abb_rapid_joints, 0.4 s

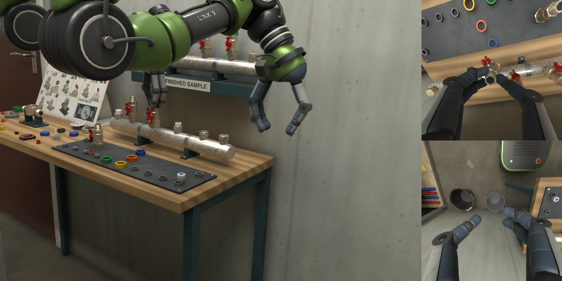R joints 9 -12 120 -39 -95 -111, 379 -335 195, 0 0 -100, -8 100 0, 37, tips 0 -28 146, 12 27 147, -12 27 147. L joints -17 9 91 -38 -97 -96, 524 154 154, 0 -4 -100, 30 95 -4, 12, tips 0 15 145, 12 -13 147, -12 -14 147. Torso joints 790. Base. Camera -298 -688 375, 77 58 -28, 61 -79 3
T_ROB_R: MoveAbsJ [8.5,-12.3,120.0,-38.8,-95.5,-111.5], vmax, fine, tool0;
T_ROB_R: g_MoveTo 37.1;
T_ROB_R: Set_thumb [0.0,-27.6,145.6];
T_ROB_R: Set_index [11.5,26.6,146.6];
T_ROB_R: Set_middle [-11.5,26.6,146.6];
T_ROB_L: MoveAbsJ [-16.6,9.0,90.6,-38.2,-96.7,-96.0], vmax, fine, tool0;
T_ROB_L: g_MoveTo 11.8;
T_ROB_L: Set_thumb [0.0,15.2,144.7];
T_ROB_L: Set_index [11.5,-13.5,147.0];
T_ROB_L: Set_middle [-11.5,-14.0,146.9];
Set_torso [789.8];
Set_base [0.0,0.0,0.0];

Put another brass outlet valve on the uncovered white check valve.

T_ROB_R: MoveAbsJ [8.5,-12.4,120.1,-38.8,-95.4,-111.5], vmax, fine, tool0;
T_ROB_R: Set_thumb [0.0,-27.9,145.6];
T_ROB_R: Set_index [11.5,26.2,147.0];
T_ROB_R: Set_middle [-11.5,26.2,147.0];
T_ROB_L: MoveAbsJ [-18.8,22.3,76.6,-36.1,-109.7,-77.9], vmax, fine, tool0;
T_ROB_L: g_MoveTo 0.0;
T_ROB_L: Set_thumb [0.0,7.7,142.1];
T_ROB_L: Set_index [11.5,-5.4,144.0];
T_ROB_L: Set_middle [-11.5,-5.9,143.9];
